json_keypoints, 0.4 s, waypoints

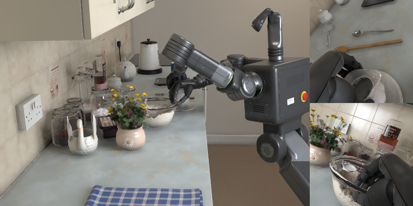R 285 357 1012, -6 64 -77, 41 72 56, 4, tips 16 35 124, 21 55 126, 4 53 125, -12 53 121, -28 61 109. L 420 196 1010, -4 -23 -97, -99 17 1, 51, tips 15 -13 124, 21 -78 126, 4 -81 126, -12 -77 121, -28 -76 109. Camera -935 1478 1493, 74 -61 -28, -64 -77 -3
{"right": {"points": [292.9, 280.4, 1104.3, 280.4, 348.6, 1005.6, 290.2, 365.8, 1019.2], "thumb": [15.8, 34.9, 123.8], "index": [21.4, 55.1, 125.6], "middle": [4.1, 52.8, 125.1], "ring": [-11.9, 53.4, 121.3], "little": [-27.6, 61.3, 108.9]}, "left": {"points": [425.7, 223.3, 1127.0, 385.2, 201.9, 1010.5, 455.4, 189.7, 1010.2], "thumb": [15.0, -13.5, 124.4], "index": [21.0, -78.0, 125.5], "middle": [4.2, -81.4, 125.7], "ring": [-12.3, -77.0, 121.5], "little": [-28.0, -75.6, 109.0]}}

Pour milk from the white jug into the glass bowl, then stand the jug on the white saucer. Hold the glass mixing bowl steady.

{"right": {"points": [292.8, 280.1, 1104.8, 281.2, 349.5, 1007.1, 289.5, 363.8, 1018.3], "thumb": [17.5, 50.8, 118.2], "index": [20.6, 45.6, 121.5], "middle": [4.3, 49.9, 123.8], "ring": [-11.4, 49.3, 119.3], "little": [-27.8, 59.6, 108.5]}, "left": {"points": [424.3, 222.8, 1112.4, 392.9, 198.7, 995.6, 448.4, 189.1, 996.3], "thumb": [15.9, -44.4, 117.4], "index": [20.3, -62.0, 123.1], "middle": [4.1, -69.5, 123.4], "ring": [-11.7, -72.1, 120.6], "little": [-27.9, -75.4, 109.0]}}
